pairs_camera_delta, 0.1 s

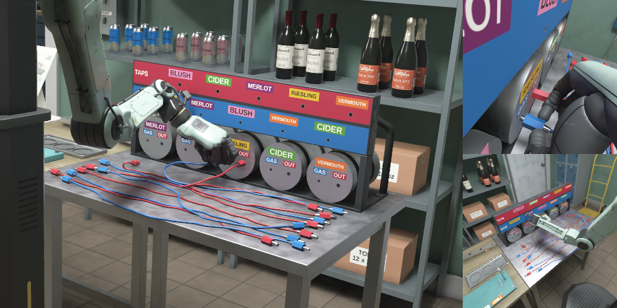R -29 30 1881, 25 81 52, 84 9 -54, 5, tips 24 38 128, 24 71 131, 8 54 76, -13 52 68. Base. Camera 558, 7 -96 -25

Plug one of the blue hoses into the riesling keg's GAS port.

position x=-6 y=+3 z=-8 rotation rx=+1.1 ry=-0.2 rz=-1.0 grip=+7 thumb thumb_x=+0 thumb_y=-6 thumb_z=+1 index index_x=-1 index_y=+7 index_z=-1 middle middle_x=+0 middle_y=-1 middle_z=+4 ring ring_x=+0 ring_y=-2 ring_z=+3 | base forward=+0 left=+0 turn_left=+0.0
